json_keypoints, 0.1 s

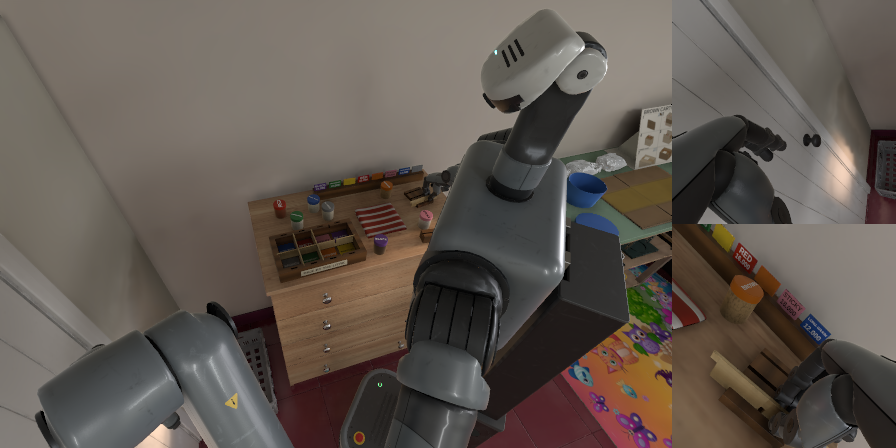R 221 -620 33, 5 -3 -100, 85 -52 6, 0, tips 17 38 123, 24 53 124, 6 52 124, -13 35 64. L 397 457 457, 0 0 -100, -100 0 0, 96, tips 17 13 122, 29 -106 123, 6 -107 125, -18 -107 121. Base. Camera 116 473 920, 30 -63 -72, -89 -45 2
{"right": {"points": [214.7, -616.4, 152.5, 212.3, -614.5, 32.1, 229.3, -624.8, 33.3], "thumb": [16.8, 38.1, 122.9], "index": [24.1, 53.4, 124.4], "middle": [5.6, 51.9, 124.3], "ring": [-12.6, 34.6, 64.1]}, "left": {"points": [397.4, 457.3, 577.0, 339.4, 457.3, 457.0, 455.4, 457.3, 457.0], "thumb": [16.8, 12.6, 122.0], "index": [29.1, -106.0, 123.5], "middle": [5.6, -106.9, 124.6], "ring": [-18.0, -107.0, 121.0]}, "base": [0.0, 0.0, 0.000]}

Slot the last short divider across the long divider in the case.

{"right": {"points": [214.8, -616.4, 157.5, 212.3, -614.5, 37.1, 229.4, -624.8, 38.2], "thumb": [19.8, 61.8, 112.7], "index": [23.1, 40.8, 119.4], "middle": [5.6, 40.3, 118.1], "ring": [-12.9, 34.5, 64.2]}, "left": {"points": [397.6, 457.6, 576.9, 339.5, 457.5, 456.9, 455.5, 457.5, 456.9]}}
